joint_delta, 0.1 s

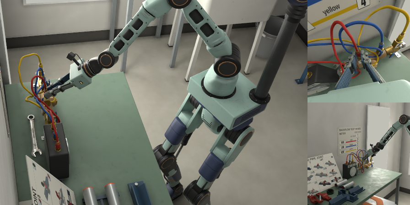R joints 44 37 19 109 27 -18 -32, 624 -341 1005, 67 -40 -62, -52 -85 -2, 15. Torso joints 396. Camera 1224 813 2307, -50 -49 -71, -78 61 13

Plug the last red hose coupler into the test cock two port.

R495547494481496500498485 T499
